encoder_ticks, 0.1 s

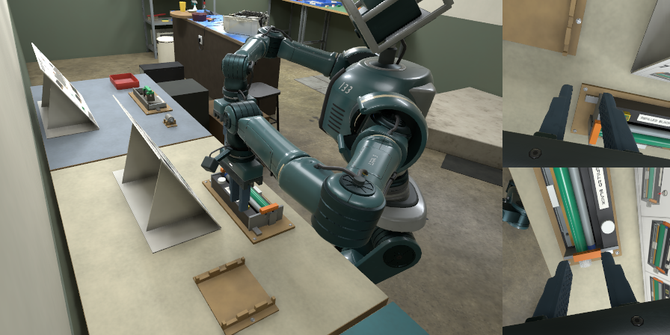R joints 103 10 -93 94 -77 89 134, 401 35 190, 0 -1 -100, 76 65 0, 33. L joints 105 74 -98 129 -82 93 -85, 340 289 165, 0 -1 -100, 64 -77 0, 31. Torso joints 356. Base. Camera 239 926 657, 10 -84 -53, -99 -15 5
3222,2156,994,3119,1171,3061,3571,33,3244,2894,937,3516,1111,3101,1076,31,356,0,0,2048

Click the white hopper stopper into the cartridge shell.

done
